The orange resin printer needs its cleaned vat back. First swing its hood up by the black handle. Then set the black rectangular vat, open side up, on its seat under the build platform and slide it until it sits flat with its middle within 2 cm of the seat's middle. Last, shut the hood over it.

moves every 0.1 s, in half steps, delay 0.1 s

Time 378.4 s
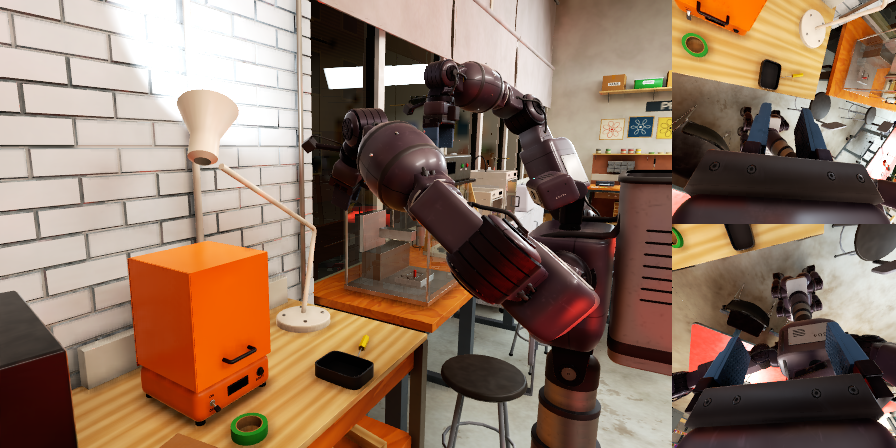C510 R567498541500600500557500582094e641474583 L502529481480579557547457577032e552535393

L445582512528470495500
L450582504528470495500
L455584498528470495500
L458588493529470498500
L462590490528470500500
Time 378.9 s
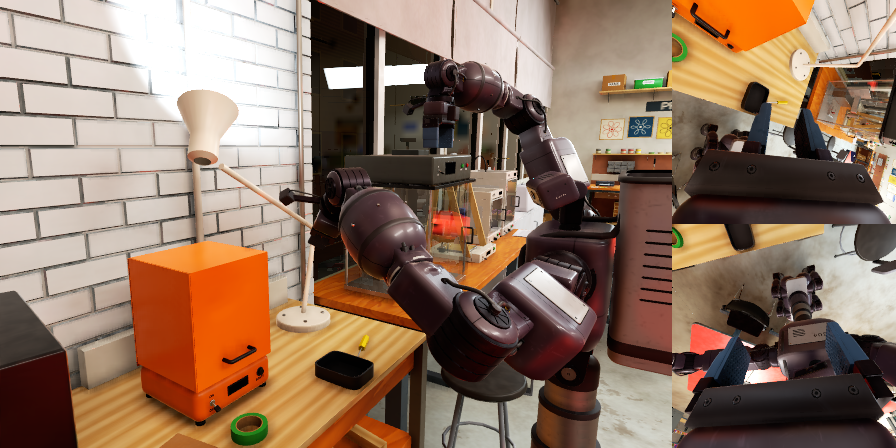C510 R567498541500600500557500582094e641474583 L489549483466565568525436573032e546562391

L461592487528470500500
L461592487530470501500
L461596487529472502500
L461598487529472502500
L459598491528470500500
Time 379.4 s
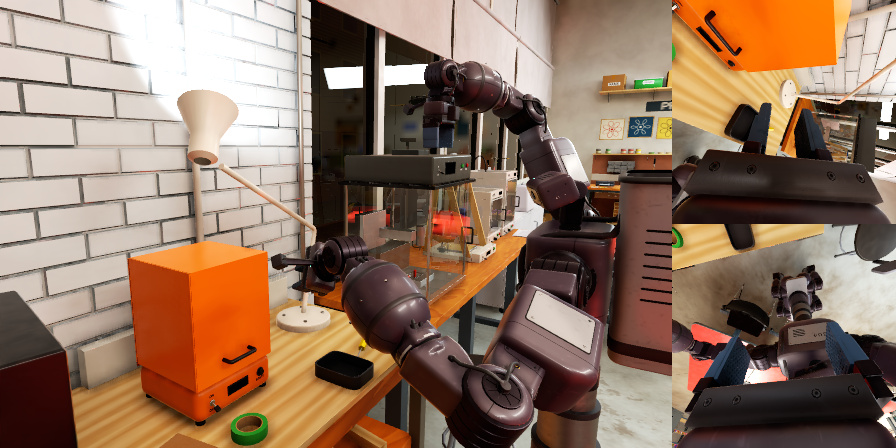C510 R567498541500600500557500582094e641474583 L479573480448547571508420559032e552588388

L457598494529470498500
L455598498530470496500
L453598501528472495500
L449596508529472493500
L446596513527470492500
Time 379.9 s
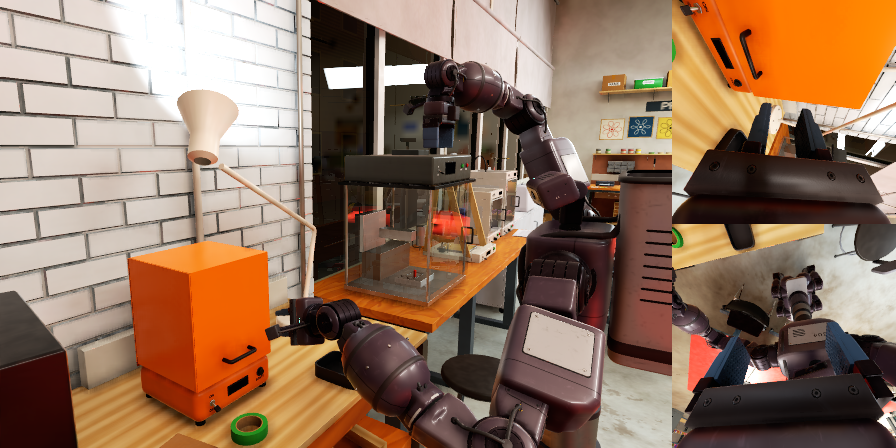C510 R567498541500600500557500582094e641474583 L468598480431531566493408537032e560612394

L450592515526472491500
L454578516524476490500
L464560512518482492500
L474542509512486495500
L485522506
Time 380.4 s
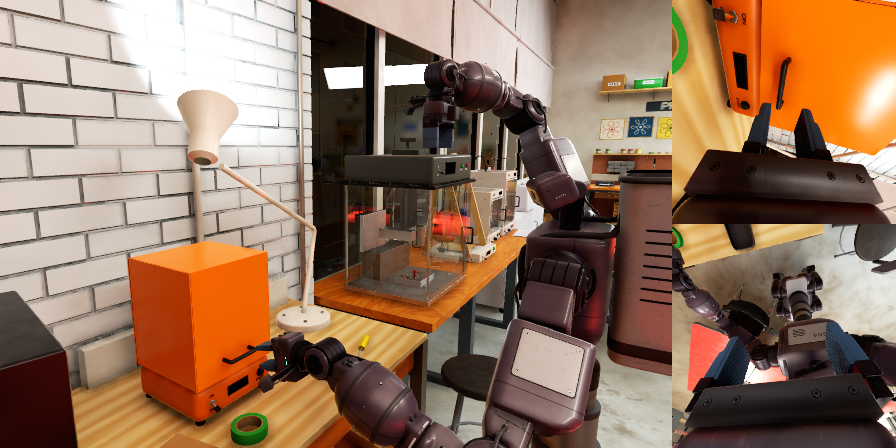C510 R567498541500600500557500582094e641474583 L457617484421525556481403516032e562633412

hold
L500500500501500498500
hold
hold
L489504508
